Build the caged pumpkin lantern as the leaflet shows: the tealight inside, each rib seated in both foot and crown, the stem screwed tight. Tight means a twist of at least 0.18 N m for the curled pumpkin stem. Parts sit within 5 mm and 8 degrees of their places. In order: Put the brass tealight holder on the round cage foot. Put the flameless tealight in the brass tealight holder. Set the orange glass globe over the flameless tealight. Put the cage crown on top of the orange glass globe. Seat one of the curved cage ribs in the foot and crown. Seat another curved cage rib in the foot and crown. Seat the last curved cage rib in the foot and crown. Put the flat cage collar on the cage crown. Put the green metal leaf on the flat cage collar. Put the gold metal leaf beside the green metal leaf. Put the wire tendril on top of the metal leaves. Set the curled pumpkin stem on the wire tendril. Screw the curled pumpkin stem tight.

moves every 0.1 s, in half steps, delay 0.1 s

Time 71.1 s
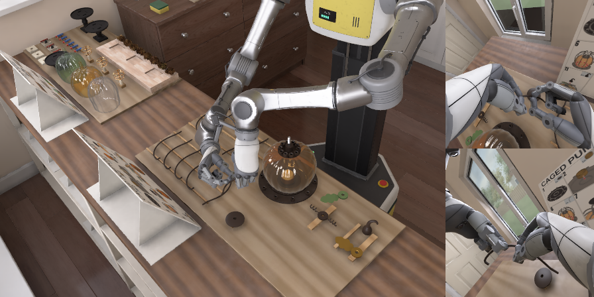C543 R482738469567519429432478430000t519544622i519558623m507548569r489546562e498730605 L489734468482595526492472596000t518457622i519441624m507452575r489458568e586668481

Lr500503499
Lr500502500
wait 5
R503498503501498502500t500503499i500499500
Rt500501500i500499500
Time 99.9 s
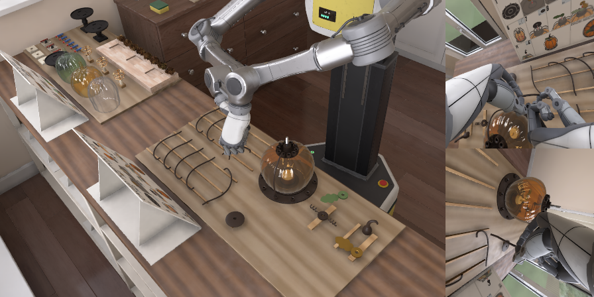C543 R482739506461560430592524469000t518543622i519557624m507549568r488547560e465707633 L489730499516593534545463581000t518457622i520442623m507453571r489455563e575638487

hold
Lr500501501
Rt501511494 Lr500501501
Rt501511494
Rt501511494
Rt501511494
Rt501511494
Rt501512494
Rt501512494
Rt501512494
Rt501512494
Rt501506497i501496498
R503498500500502503500t500499500i500499500
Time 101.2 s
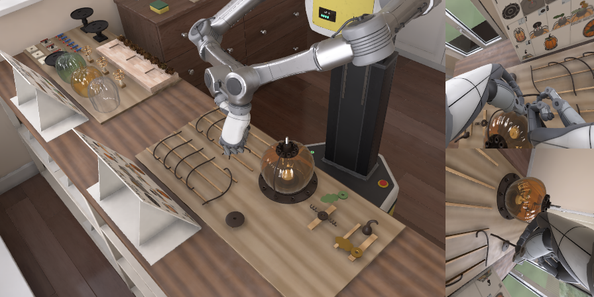C543 R482739506461560430592524469000t518543622i519557624m507549568r488547560e465707633 L489730499516593534545463581000t518457621i520442623m507453570r488458564e575638487

Ri500501500
R503498500500500500500t500499500
R503498500t500499500i500502500
Rt500498500i500502500
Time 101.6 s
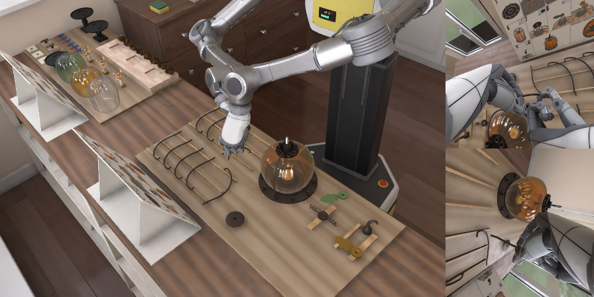C543 R482739506460559430592525469000t518542622i520557624m507549568r488547560e465707633 L489730499516593534545463581000t518457621i520442623m507453570r488458564e575638487

R508494506t499495500i499505500m500500501
R513484518t499492500i499509500m500499506r500498505
R513476528504502499500t499494500m500498508r500499505 L502502496498498501500
R510474533509506495500m499498508r501499506 L498508486498496501500
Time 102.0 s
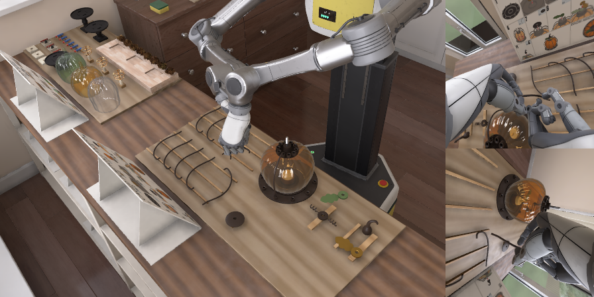C543 R483738508460559430592525469002t517537622i519562624m507548569r488546561e465707634 L489730499516593534545463581000t518457621i520442623m507453570r488458564e575638487

R495482528519512489500m499500506r501499506 L499514477495486497500
R473500518531522481500m499500504 L505512475488472495500
R457514508539528475500r500498504 L510506478482460491500
R447520503541530471500m500500502r500499502 L518500485481452487500
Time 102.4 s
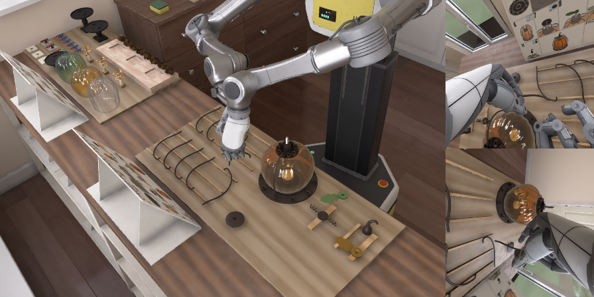C543 R481736514459572443590522463007t517534622i519568624m506547578r489544569e462703634 L489733494514594531535466587000t518457621i520442623m507453570r488458564e573640488

R440522501541532468500 L524496488480450483500e457496539
R439524499540534466500 L524494488480448480500
R438526500537534463500 L522492489482448479500
R435528500535532460500 L525494489483448477500
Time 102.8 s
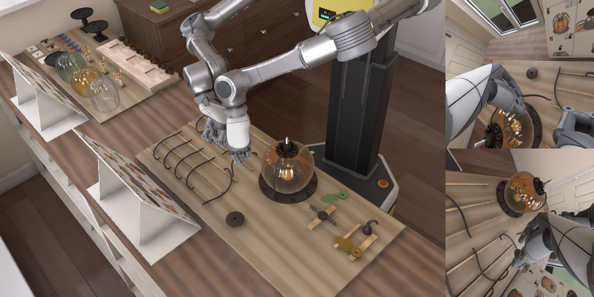C543 R469743516470593478584515448007t517534622i519568624m507547580r489543571e459696625 L492733491514596524496477597000t518457621i520442623m507453570r488458564e566639495

R436530499532532460500 L526496491488452476500
R438534500528532458500 L528502492492456478500
R446544507525530461500 L529510497493466482500
R458560509518526466500 L529516504495480488500
